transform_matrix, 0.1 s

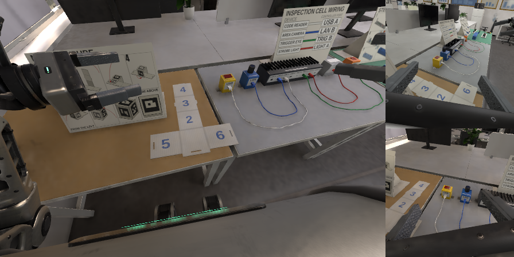R 338 -417 1080, 89 30 -33, 40 -88 27, 110. L 385 95 1057, 46 -87 -18, -89 -45 -13, 110. Base. Head -9 55. Camera 111 -11 1213, 57 -9 -82, -16 -99 0
right matrix: 0.212 0.397 0.893 0.338 0.374 -0.877 0.301 -0.417 0.903 0.270 -0.335 1.080; gripper: 0.110
left matrix: -0.030 -0.886 0.463 0.385 -0.223 -0.445 -0.867 0.095 0.974 -0.129 -0.185 1.057; gripper: 0.110
base: 0.000 0.000 0.000
head: -0.160 0.960

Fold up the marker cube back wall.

right matrix: 0.186 0.405 0.895 0.369 0.398 -0.864 0.308 -0.397 0.898 0.299 -0.322 1.066; gripper: 0.105
left matrix: 0.038 -0.883 0.468 0.390 -0.252 -0.462 -0.851 0.085 0.967 -0.086 -0.240 1.047
